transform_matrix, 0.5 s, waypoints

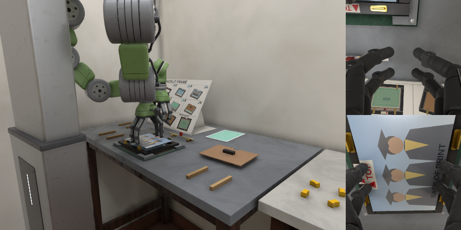R 273 -7 893, 0 0 -100, -99 14 0, 104, tips 18 -60 147, 18 60 147, -18 60 147, -18 -61 147. L 437 68 929, -1 1 -100, 14 99 0, 27, tips 18 21 146, 18 -22 147, -18 -22 146, -18 22 147. Base. Camera -343 -696 1167, 74 65 -19, 66 -75 -2
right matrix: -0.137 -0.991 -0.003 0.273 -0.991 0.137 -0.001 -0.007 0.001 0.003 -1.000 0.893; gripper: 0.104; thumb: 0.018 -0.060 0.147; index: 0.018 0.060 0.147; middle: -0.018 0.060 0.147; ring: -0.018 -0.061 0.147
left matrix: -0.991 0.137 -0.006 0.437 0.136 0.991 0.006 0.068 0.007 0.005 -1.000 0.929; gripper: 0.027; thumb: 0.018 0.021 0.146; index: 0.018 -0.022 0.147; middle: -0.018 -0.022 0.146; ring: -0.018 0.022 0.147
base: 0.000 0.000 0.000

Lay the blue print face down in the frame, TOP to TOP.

right matrix: -0.141 -0.990 -0.005 0.273 -0.990 0.141 0.006 -0.004 -0.005 0.006 -1.000 0.883; gripper: 0.090; thumb: 0.018 -0.027 0.146; index: 0.018 0.011 0.143; middle: -0.018 0.010 0.143; ring: -0.018 -0.010 0.143
left matrix: -0.991 0.136 -0.006 0.437 0.136 0.991 0.006 0.068 0.006 0.005 -1.000 0.929; gripper: 0.028; thumb: 0.018 0.022 0.147; index: 0.018 -0.021 0.147; middle: -0.018 -0.022 0.147
